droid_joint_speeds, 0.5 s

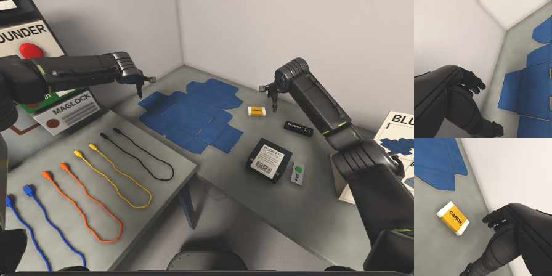R joints 61 33 -45 77 32 -81 27, 672 -272 128, -2 -17 -98, 100 -7 0, 81, tips 13 -9 104, 18 87 105, 3 87 105, -11 88 103, -23 86 87. L joints 107 35 -123 74 60 -47 66, 716 276 163, 18 17 -97, -97 -14 -21, 61, tips 13 -3 105, 18 -76 106, 3 -77 105, -10 -77 102, -24 -79 90. Torso joints 677. Base. Head 0 50. Camera 134 1 543, 64 0 -77, 0 -100 0

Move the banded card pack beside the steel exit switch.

[0.00, 0.00, 0.00, 0.00, 0.00, 0.00, 0.00, 0.00, 0.000, 0.000, 0.000, 0.000, 0.000, 0.000, 0.000, 0.000, 0.000, 0.000, 0.000, 0.000, 0.000, 0.000, 0.000, 0.00, 0.00, 0.00, 0.00, 0.00, 0.00, 0.00, 0.24, 0.000, 0.000, 0.000, 0.000, 0.000, 0.000, 0.000, 0.000, 0.000, 0.000, 0.000, 0.000, 0.000, 0.000, 0.000, 0.000, 0.132, 0.054, -0.040, 0.00, 0.00]
